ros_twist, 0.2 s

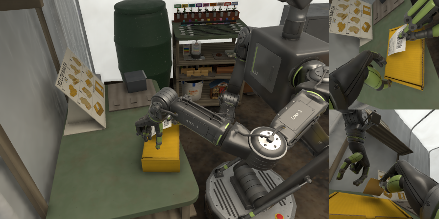R 483 26 926, 95 -7 -29, 26 -31 92, 0, tips 15 39 124, 17 50 125, 6 44 65, -10 42 58, -21 41 53. L 568 110 906, 6 21 -98, -40 90 17, 50, tips 15 -15 124, 24 -80 125, 6 -79 125, -10 -40 67, -22 -39 59. Base. Camera 639 728 1504, -15 -79 -59, -98 22 -3

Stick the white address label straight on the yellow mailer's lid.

right_twist: {linear: {x: -0.002, y: 0.000, z: -0.058}, angular: {x: -0.03, y: 0.01, z: -0.05}}
right_gripper: {position: 0.000}
right_thumb: {thumb_x: 0.000, thumb_y: 0.000, thumb_z: 0.000}
right_index: {index_x: 0.000, index_y: 0.000, index_z: 0.000}
right_middle: {middle_x: 0.000, middle_y: 0.000, middle_z: 0.000}
right_ring: {ring_x: 0.000, ring_y: 0.000, ring_z: 0.000}
right_little: {little_x: 0.000, little_y: 0.000, little_z: 0.000}
left_twist: {linear: {x: -0.026, y: -0.090, z: -0.022}, angular: {x: 0.00, y: 0.00, z: 0.00}}
left_gripper: {position: 0.050}
left_thumb: {thumb_x: 0.000, thumb_y: 0.000, thumb_z: 0.000}
left_index: {index_x: 0.000, index_y: 0.000, index_z: 0.000}
left_middle: {middle_x: 0.000, middle_y: 0.000, middle_z: 0.000}
left_ring: {ring_x: 0.000, ring_y: 0.000, ring_z: 0.000}
left_little: {little_x: 0.000, little_y: 0.000, little_z: 0.000}
cmd_vel: {linear: {x: 0.000, y: 0.000}, angular: {z: 0.00}}
